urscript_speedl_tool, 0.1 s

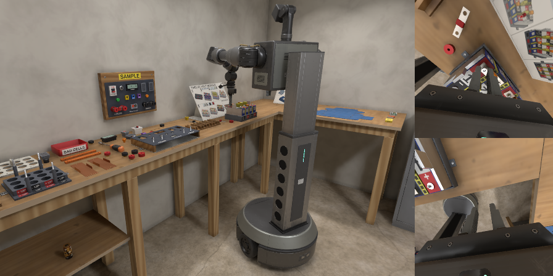R 516 288 2124, 0 100 0, 64 0 77, 27. L 184 338 2003, 1 100 0, 4 0 100, 14. Base. Camera 1321, 0 30 95, 100 0 0

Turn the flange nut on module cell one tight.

speedl(in_tool([0.000, 0.000, 0.000, 0.00, 0.00, 0.00]), a=5) # right
rq_move(193) # right
speedl(in_tool([0.005, 0.002, 0.032, 0.03, -0.03, -2.15]), a=5) # left
rq_move(222) # left
set_base([0.000, 0.000, 0.00])
